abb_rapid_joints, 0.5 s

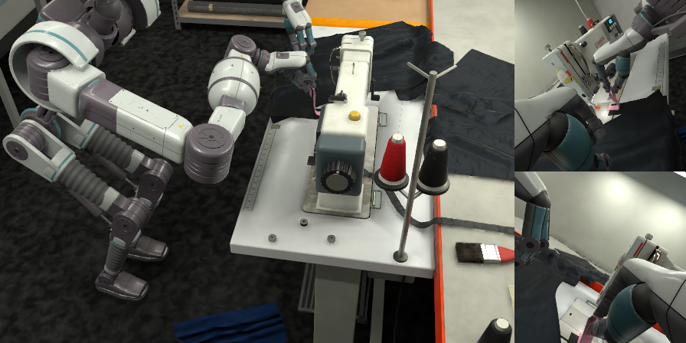R joints 111 15 -89 118 10 -89 89, 697 211 870, 48 16 -87, 85 17 50, 0, tips 21 43 154, 25 64 155, 9 56 79. L joints 72 90 -37 120 104 -46 -22, 625 383 886, 11 -10 -99, -70 70 -14, 25, tips 21 -35 153, 30 -81 155, 6 -81 155. Torso joints 288. Base. Camera 1013 -1305 1881, -24 71 -66, 96 28 -5
T_ROB_R: MoveAbsJ [111.5,15.3,-88.7,117.7,9.8,-89.2,88.7], vmax, fine, tool0;
T_ROB_R: g_MoveTo 0.0;
T_ROB_R: Set_thumb [20.7,43.4,153.9];
T_ROB_R: Set_index [25.1,63.6,154.8];
T_ROB_R: Set_middle [9.2,55.8,78.7];
T_ROB_L: MoveAbsJ [72.1,89.5,-36.8,119.6,104.2,-46.4,-21.6], vmax, fine, tool0;
T_ROB_L: g_MoveTo 25.2;
T_ROB_L: Set_thumb [21.1,-35.4,153.0];
T_ROB_L: Set_index [29.9,-80.9,155.0];
T_ROB_L: Set_middle [5.8,-81.0,154.7];
Set_torso [288.2];
Set_base [0.0,0.0,0.0];

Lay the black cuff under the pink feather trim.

T_ROB_R: MoveAbsJ [110.5,15.5,-84.9,115.3,29.9,-90.0,82.1], vmax, fine, tool0;
T_ROB_R: Set_thumb [22.4,57.3,149.7];
T_ROB_R: Set_index [26.9,52.1,151.2];
T_ROB_R: Set_middle [9.3,55.8,78.6];
T_ROB_L: MoveAbsJ [72.1,89.6,-36.8,119.6,104.2,-46.5,-21.6], vmax, fine, tool0;
T_ROB_L: g_MoveTo 25.4;
T_ROB_L: Set_thumb [21.1,-35.2,153.0];
T_ROB_L: Set_index [30.0,-80.9,155.0];
T_ROB_L: Set_middle [5.7,-81.2,154.5];
Set_torso [287.1];
Set_base [0.1,-0.1,0.0];
